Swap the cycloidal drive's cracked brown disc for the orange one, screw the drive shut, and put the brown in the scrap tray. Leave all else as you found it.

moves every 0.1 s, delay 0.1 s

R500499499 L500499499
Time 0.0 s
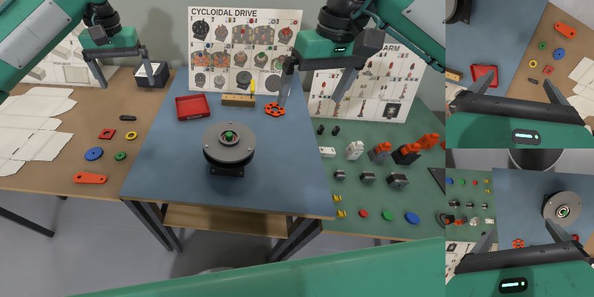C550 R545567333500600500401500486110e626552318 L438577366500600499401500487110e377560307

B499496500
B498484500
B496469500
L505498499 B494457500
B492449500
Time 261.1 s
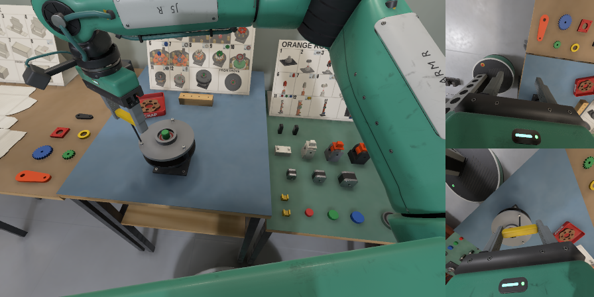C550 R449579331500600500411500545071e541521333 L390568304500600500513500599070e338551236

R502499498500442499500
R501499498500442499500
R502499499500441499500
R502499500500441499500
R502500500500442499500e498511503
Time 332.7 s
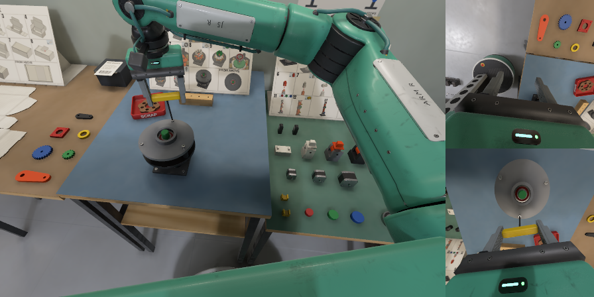C550 R465581353500600500400500501071e555542341 L390568304500600500513500599070e338551236

R501501499500512500500
hold
hold
R501500499500492500500
R501499499500484500500
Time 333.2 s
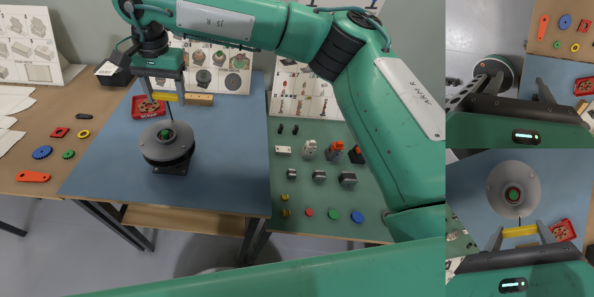C550 R465581353500600500402500518071e555542341 L390568304500600500513500599070e338551236

R502496498500487500500
R501492498500492500500
R501487498500489499500
R503484496500482499500e499485497
R508482485500470500500e509480496
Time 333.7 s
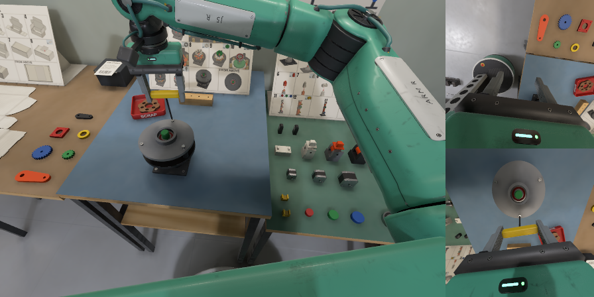C550 R465578353501600500400501494071e555541341 L390568304500600500513500599070e338550236

R514483472500459500500e514488498
R518489462500450500500e518486497
R520497457499447499500e519492498
R519504460499452499500e515505501
R515509468499460499500e510512503
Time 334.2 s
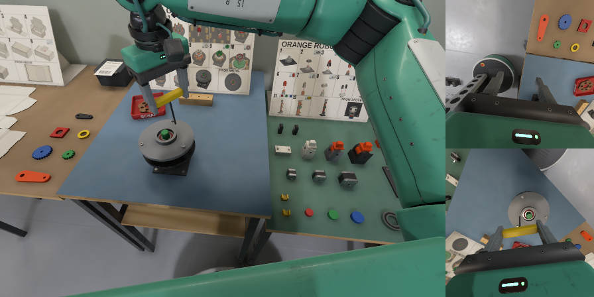C550 R472572337500600501435501424071e563532339 L390568304500600500513500599070e338551236

R510511481499472499500
R505510491499483500500
R502505496500492500500
hold
hold
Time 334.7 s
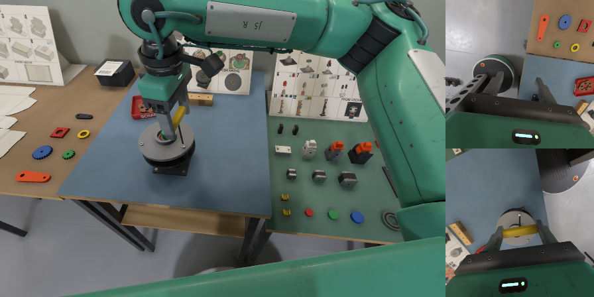C550 R477577328500600500477500403071e566537340 L390568304500600500513500599070e338551236

hold
hold
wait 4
R501502500500500501500
R501505500
R501505500
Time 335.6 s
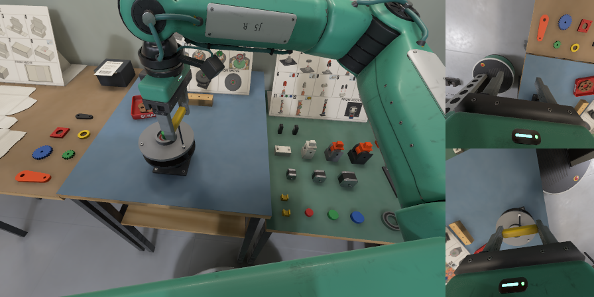C550 R476578328500600500477500403071e567538340 L390568304500600500513500599070e338551236

R501504500
R501505499
R501505499500501500500
R501504500500505501500
R501503500500513501500
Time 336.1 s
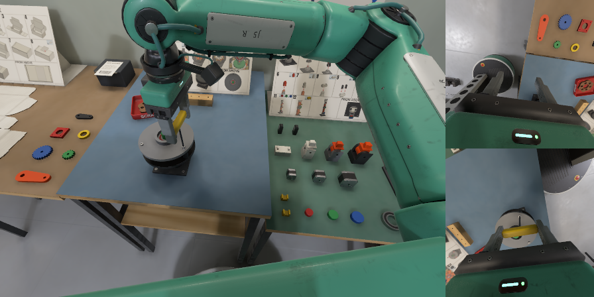C550 R476580329500600500474500404071e567539341 L390568304500600500513500599070e338551236

R501503499500532501500
R500503499500550500500e501490498
R500503500500557500500
R500503500500559501500
R501503500500559501500e503489497
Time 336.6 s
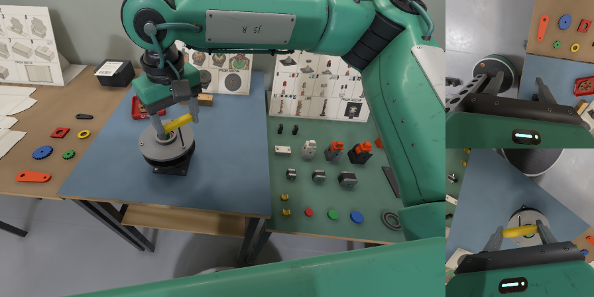C550 R476581328500600500409500459071e567534340 L390568304500600500513500599070e338551236

R501503500501558501500
R501503500501559501500
R501503501501559501500e500485495
R501503501500559501500
R501503501501559500500
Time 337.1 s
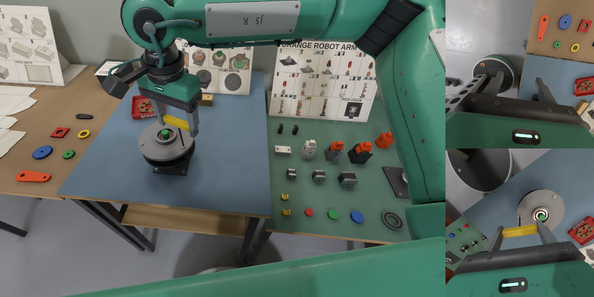C550 R476580328500600499416500554071e568528338 L390568304500600500513500599070e338551236

R501503501501559500500e499483494
R502502501501559500500
R502502501501559500500
R502502501501559500500
R502502501501559500500e497480491
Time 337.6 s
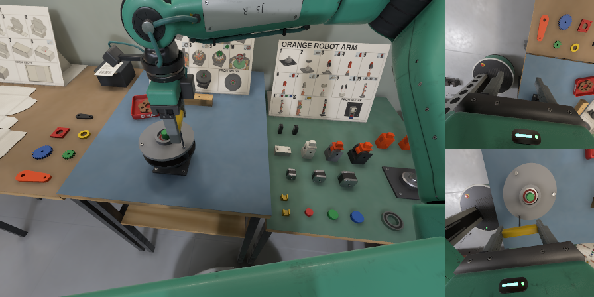C550 R476581329500600499511501599071e568519335 L390568304500600500513500599070e338551236

R502502501502559500500
R502502501502559500500
R502502501501558500500e495479488
R502502501501558500500
R502502500501559500500
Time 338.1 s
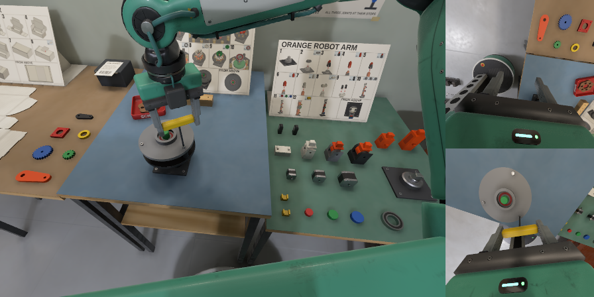C550 R476581329500600498594501534071e567508329 L390568304500600500513500599070e338551236

R502502500501560500500
R502502500501559500500e490475483
R502502500501558500500
R501501500501555500500
R501501500501534500500
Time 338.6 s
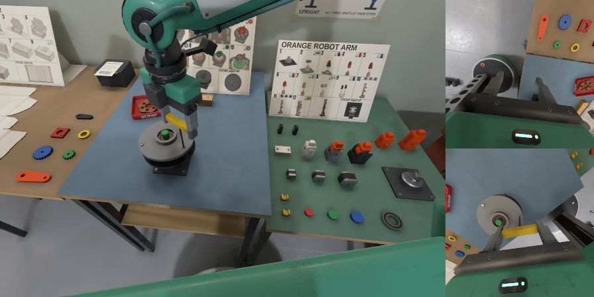C550 R476581328499600499572500431071e564496321 L390568304500600500513500599070e338551236

R501501500501512500500
hold
hold
R501497499501496500500
R501494499501489500500
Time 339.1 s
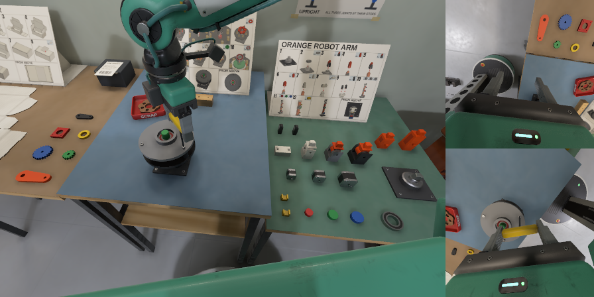C550 R476581328500600499558499418071e562492317 L390568304500600500513500599070e338551236

R501495499501470500500
R501498500500452499500
R501499501500444499500
R501499500500442499500
R501500499500442499500e504522514
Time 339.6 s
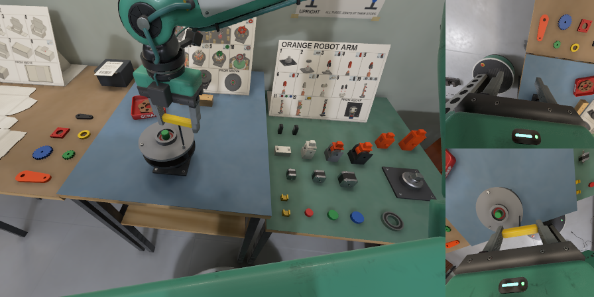C550 R476579328500600499598500481071e566500323 L390568304500600500513500599070e338551236

R500500499500442500500
R500499499500441500500
R501499500500441499500
R501500499500442499500e500520511
R500500498500442500500
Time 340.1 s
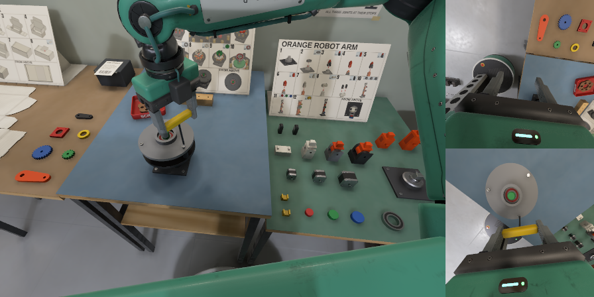C550 R476579329501600500560500580071e568512331 L390568304500600500513500599070e338550236

R501499498500442500500
R501500499500442499500e500518508
R501500499500441499500
R501499498500442499500
R501499498500442500500
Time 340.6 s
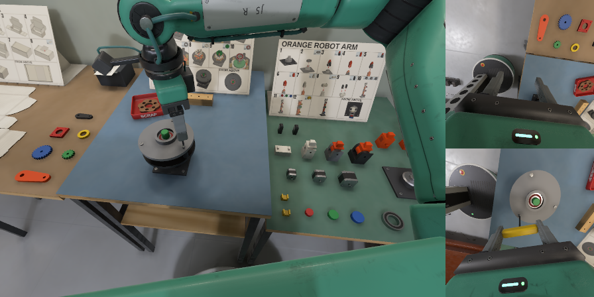C550 R476579329501600500444500583071e568524336 L390568304500600500513500599070e338550236

R501500498500442500500e499516506
R501500499500442499500
R501499498500441499500
R501499498500441499500
R502499499500442499500e498514504
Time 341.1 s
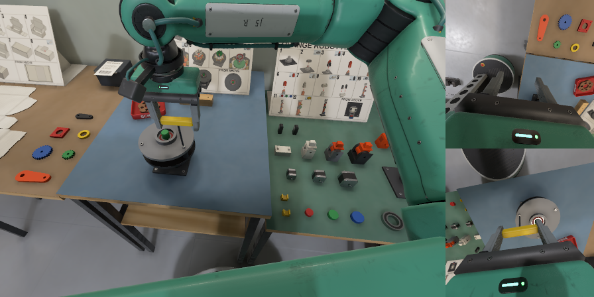C550 R476579328500600500400500497071e568531339 L390568304500600500513500599070e338551236

R502500499500442499500
R501500499500442500500
R501500499500442500500e499513503
R501500500500446499500
R501503499500466499500
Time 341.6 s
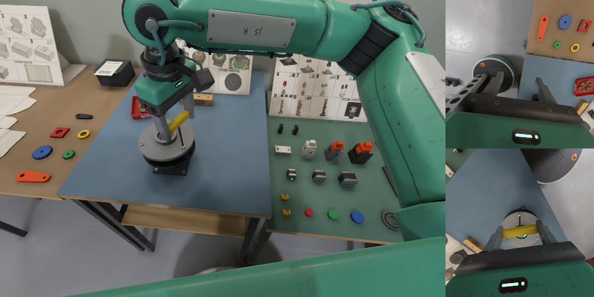C550 R476580328499600500458500409071e567539341 L390568304500600500513500599070e338551236

R501506499500489500500
R501504499501504501500
R501503499500514501500
R501503500500533500500
R500503500500550500500e501490498
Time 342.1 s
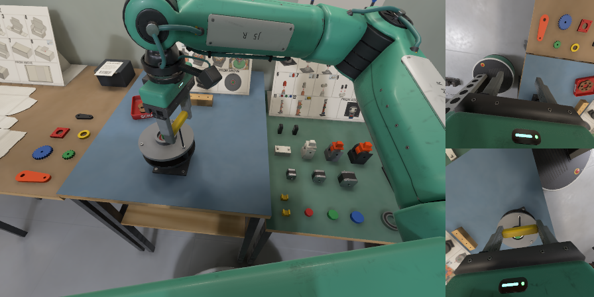C550 R476581329500600500461500408071e566541341 L390568304500600500513500599070e338551236

R501503500500557501500
R501503500501559501500
R501503500501559501500
R500503500501559501500e500485496
R501502500501560501500
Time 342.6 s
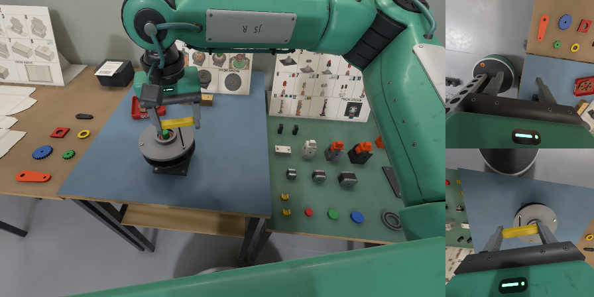C550 R476581328500600500400500490071e567535340 L390568304500600500513500599070e338551236

R501502501501560501500
R501502501500559501500
R501502501501559501500e500485495
R501502501501560500500
R501502501501560500500
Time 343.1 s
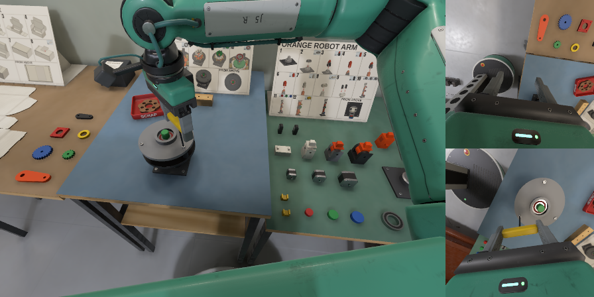C550 R476581328500600499447501585071e568527337 L390568304500600500513500599070e338551236

R502502501501559500500e500482493
R502502501502560501500
R502502501502560500500
R502502501501559500500e498482492
R502502501501560500500
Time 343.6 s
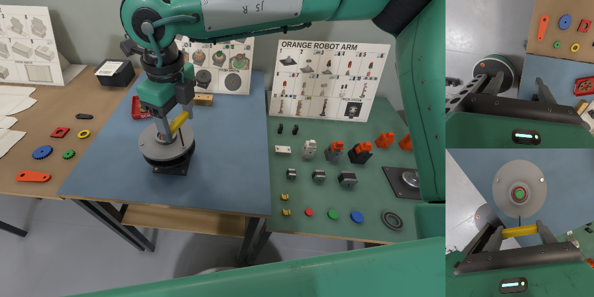C550 R476581329500600499553501585071e568517334 L390568304500600500513500599070e338551236

R502502500501560500500
R502502500501559500500e496478488
R502502500501559500500
R502502499501559500500
R501502499501559500500
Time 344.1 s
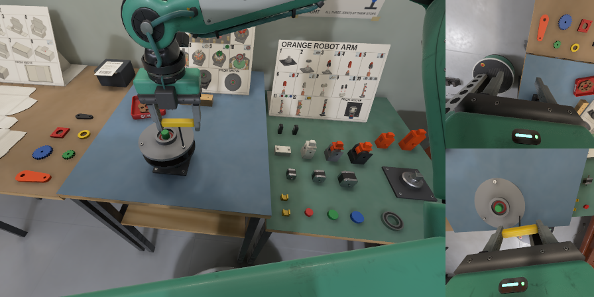C550 R476581328500600499599500490071e567506328 L390568304500600500513500599070e338551236

R501502499501560500500e490475483
R501501499501556501500
R501501499501534501500
R501501500500513500500
hold
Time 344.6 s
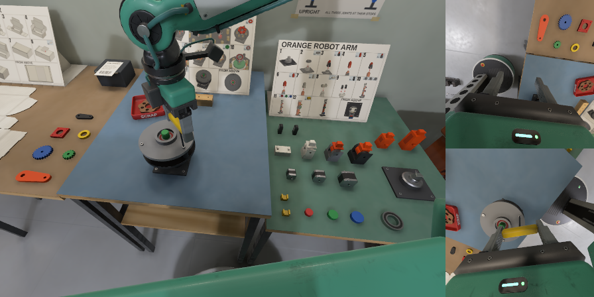C550 R476581328500600500558500418071e563495320 L390568304500600500513500599070e338551236

hold
R501497499501497501500
R501494499501489500500
R501494499500470500500
R501497500500451500500
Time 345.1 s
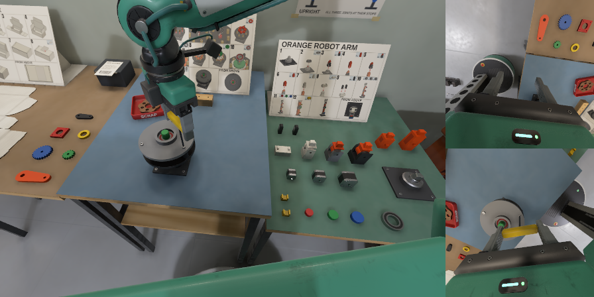C550 R476580328500600500568500427071e564495320 L390568304500600500513500599070e338551236

R501500501500443500500
R501500500500442499500
R501499499500442499500e502521513
R501499499500442499500
R501500499500442500500
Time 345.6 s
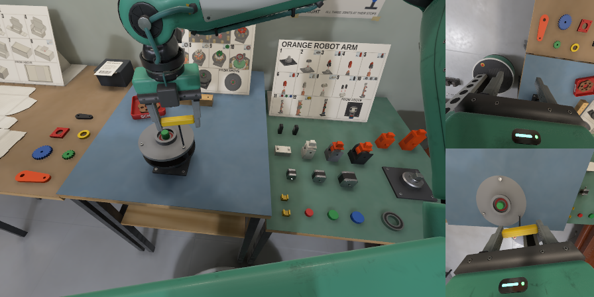C550 R476579328500600500597500525071e567507328 L390568304500600500513500599070e338550236

R501500500500441500500
R501500499500441499500e500519510
R500499498500442499500
R500499498500442500500
R501500499500442500500
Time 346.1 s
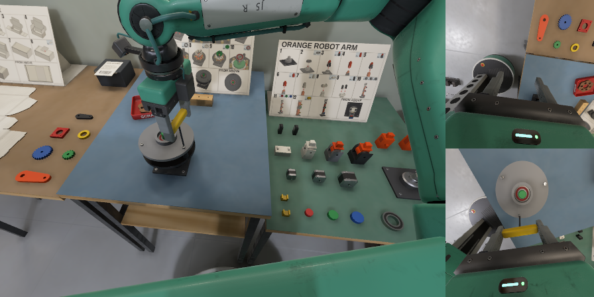C550 R476579329500600500508500600071e568521335 L390568304500600500513500599070e338551236

R502500499500442499500e499516506
R501500498500442499500
R500499498500441499500
R501499499500441499500
R502499499500442500500e499516505
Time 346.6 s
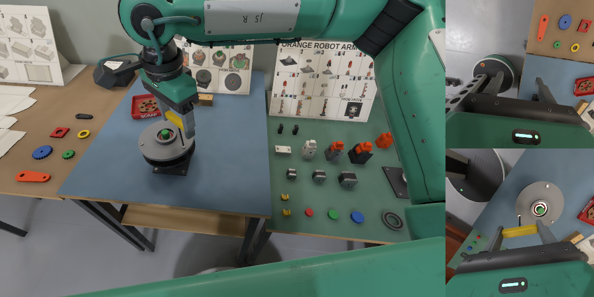C550 R476579329501600501420500560071e568528338 L390568304500600500513500599070e338551236

R502500499500442500500
R501500498500441499500
R501499498500441499500e496512503
R501499499500442499500
R502499499500442499500
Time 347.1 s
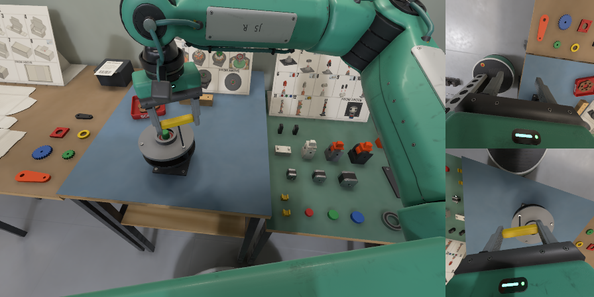C550 R476579328500600500411500454071e567536340 L390568304500600500513500599070e338550236

R501500499500442500500
R501501499500446500500
R501504499500466499500
R501505499
R501504499500504500500e501500500
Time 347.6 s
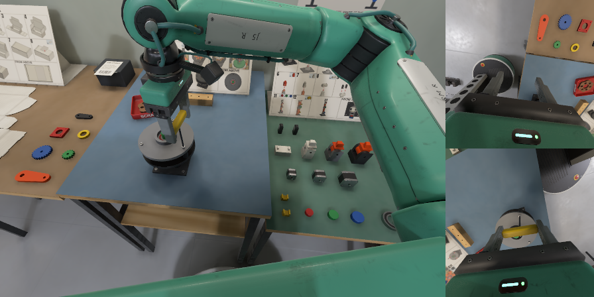C550 R476580328500600500476500403071e566543341 L390568304500600500513500599070e338551236

R501504499500514501500e503499500
R501504500500532501500e502495499
R500504500500550501500
R500503500500558501500
R500502500500559501500
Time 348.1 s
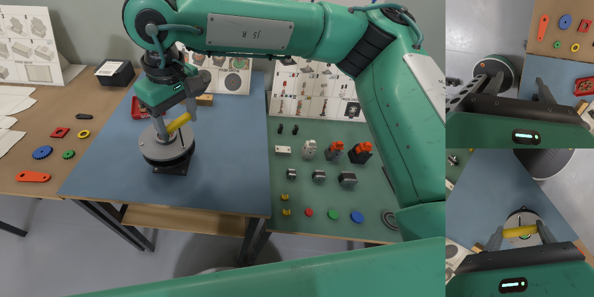C550 R476581329500600500420500440071e566539341 L390568304500600500513500599070e338551236

R501502500500559501500
R501502500501559501500e502487497
R501502500501559501500
R501502500501559501500
R501502501501560500500e501486496
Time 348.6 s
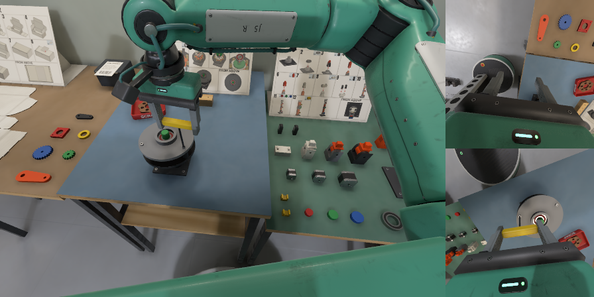C550 R476581328500600500406500534071e567534340 L390568304500600500513500599070e338551236

R501502501501559500500
R501502501501559501500e501484495
R502502501501559501500
R502502501501560501500
R502502501501560500500e499483493
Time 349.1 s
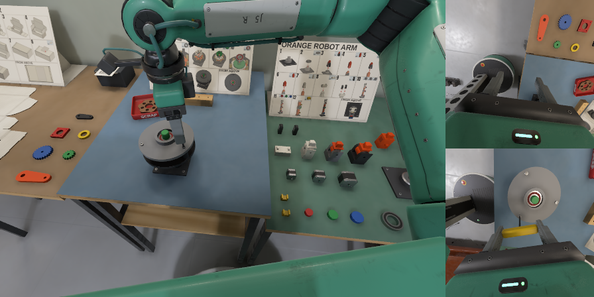C550 R476581329500600499489501599071e568525337 L390568304500600500513500599070e338551236

R502502501501559500500
R502502501501559500500
R502502500501559500500e497480491
R502502500501560500500
R501502499501559500500
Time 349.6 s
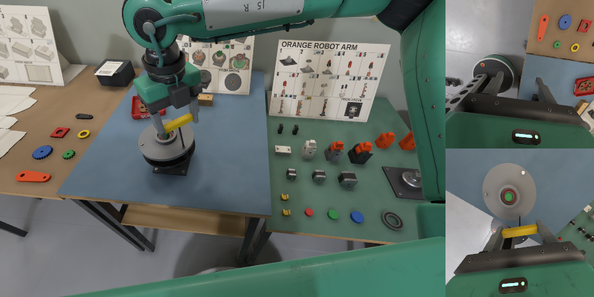C550 R476581329500600499585501553071e568516333 L390568304500600500513500599070e338551236

R501502499501559500500
R501502499501559500500e494477487
R501502499501559500500
R501502499500559500500
R501502499500555501500
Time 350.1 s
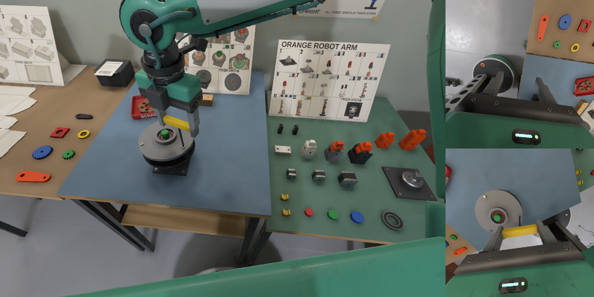C550 R476581328500600500585500448071e566504326 L390568304500600500513500599070e338551236

R501501499500535501500
hold
hold
hold
R501497499501497500500
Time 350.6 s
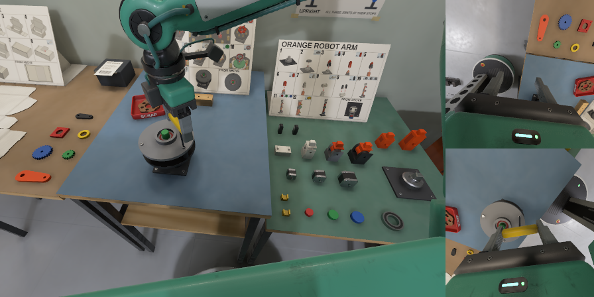C550 R476581328500600499557499418071e565498322 L390568304500600500513500599070e338551236

R501494499501490500500
R501494499500471500500
R501498500499451500500
R501500501500443499500e504522515
R501500500500442499500
